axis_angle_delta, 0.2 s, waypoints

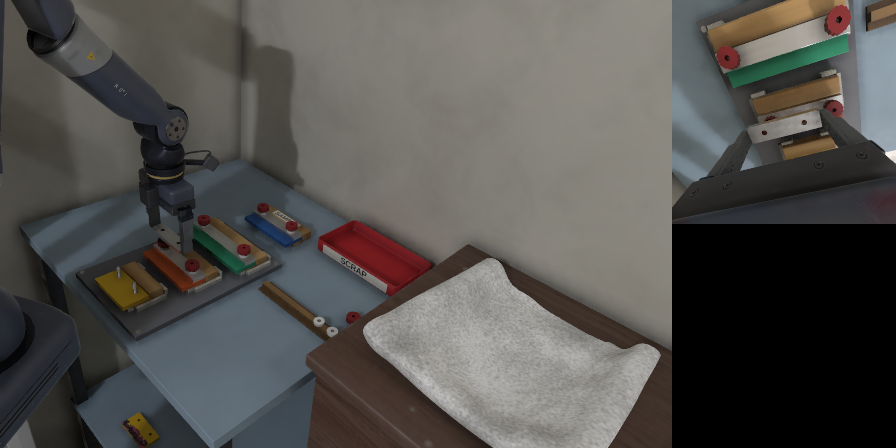R 384 -151 83, 1 0 -100, -55 -83 0, 99. Camera -380 -543 652, 84 9 -53, 17 -98 10

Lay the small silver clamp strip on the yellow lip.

position: -9.2 3.4 -0.7; rotation: -0.43 0.82 0.38 0.4; gripper: 9.0
